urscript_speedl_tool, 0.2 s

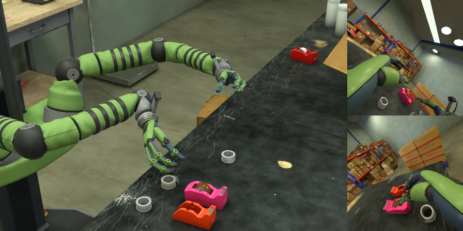R -6 877 1335, 77 46 -44, -51 4 -86, 36, tips 20 43 147, 23 87 144, 6 101 146. L 121 796 1618, -54 10 -84, -77 34 54, 50, tips 19 -60 144, 25 -124 139, 6 -126 144. Camera 986, -1 48 88, 100 3 0

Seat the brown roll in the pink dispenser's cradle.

speedl(in_tool([0.014, 0.036, -0.106, 0.00, 0.00, 0.00]), a=5) # right
rq_move(96) # right
set_thumb([-0.008, -0.114, -0.013]) # right
set_index([0.000, 0.055, 0.002]) # right
set_middle([0.000, 0.022, -0.007]) # right
speedl(in_tool([0.000, 0.000, 0.000, 0.00, 0.00, 0.00]), a=5) # left
rq_move(147) # left
set_thumb([0.000, 0.000, 0.000]) # left
set_index([0.000, 0.000, 0.000]) # left
set_middle([0.000, 0.000, 0.000]) # left
